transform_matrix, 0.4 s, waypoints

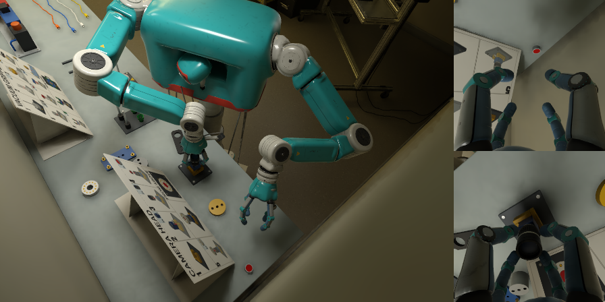R 319 60 93, 0 0 -100, 96 -28 0, 43, tips 0 -28 123, 28 0 123, 0 28 123, -29 0 123. L 489 321 162, 65 6 -76, -54 73 -41, 60, tips 0 37 123, 37 0 123, 0 -37 123, -37 0 123. Base. Camera 797 275 920, -55 -12 -83, -32 94 8
right matrix: 0.282 0.959 0.004 0.319 0.959 -0.282 0.002 0.060 0.003 0.003 -1.000 0.093; gripper: 0.043; thumb: 0.000 -0.028 0.123; index: 0.028 0.000 0.123; middle: 0.000 0.028 0.123; ring: -0.029 0.000 0.123
left matrix: -0.533 -0.545 0.647 0.489 -0.680 0.731 0.055 0.321 -0.503 -0.411 -0.760 0.162; gripper: 0.060; thumb: 0.000 0.037 0.123; index: 0.037 0.000 0.123; middle: 0.000 -0.037 0.123; ring: -0.037 0.000 0.123
base: 0.000 0.000 0.000

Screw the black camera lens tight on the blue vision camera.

right matrix: -0.581 0.814 -0.001 0.319 0.814 0.581 -0.004 0.060 -0.003 -0.003 -1.000 0.093; middle: 0.000 0.029 0.123
left matrix: -0.534 -0.545 0.646 0.489 -0.680 0.731 0.056 0.321 -0.503 -0.409 -0.761 0.162
